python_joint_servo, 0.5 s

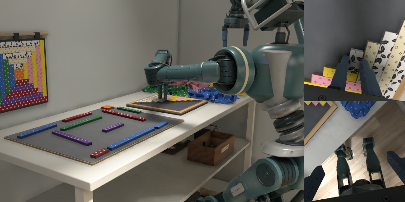R joints 140 21 -98 93 -43 98 -108, 349 -47 312, 0 0 -100, 0 -100 0, 110. L joints 80 35 -72 75 -100 100 159, 556 224 37, -1 -1 -100, 86 51 -1, 21. Torso joints 261. Base. Camera -986 1066 419, 87 -44 -22, -45 -89 1
right.servo_j([2.443, 0.368, -1.718, 1.615, -0.753, 1.717, -1.893])
right.gripper.move(0.110)
left.servo_j([1.403, 0.618, -1.260, 1.315, -1.746, 1.737, 2.774])
left.gripper.move(0.021)
torso.move(0.261)
base.move(0.000, 0.000, 0.000)

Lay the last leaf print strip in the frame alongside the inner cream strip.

left.servo_j([1.399, 0.599, -1.266, 1.281, -1.756, 1.724, 2.758])
left.gripper.move(0.016)
